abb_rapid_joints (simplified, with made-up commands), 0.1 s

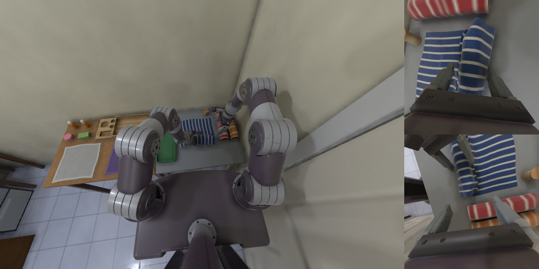R joints 5 39 39 73 33 35 57, 481 -155 164, -1 31 -95, 100 0 -1, 94. L joints -17 53 53 67 133 30 -30, 457 -14 48, 32 -48 -82, -93 -1 -36, 77. Torso joints 834. Base. Camera 10 -6 913, 49 -4 -87, -8 -100 0
T_ROB_R: MoveAbsJ [4.7,38.9,39.4,73.3,32.6,34.8,57.4], v10, fine, tool0;
T_ROB_R: g_MoveTo 94.0;
T_ROB_L: MoveAbsJ [-16.6,53.1,52.6,67.5,133.5,30.1,-30.3], v10, fine, tool0;
T_ROB_L: g_MoveTo 76.9;
Set_torso [834.3];
Set_base [0.0,0.0,0.0];

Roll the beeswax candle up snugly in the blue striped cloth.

T_ROB_L: MoveAbsJ [-16.8,54.3,52.6,66.3,133.9,30.1,-30.6], v60, fine, tool0;
Set_base [0.1,0.0,0.0];
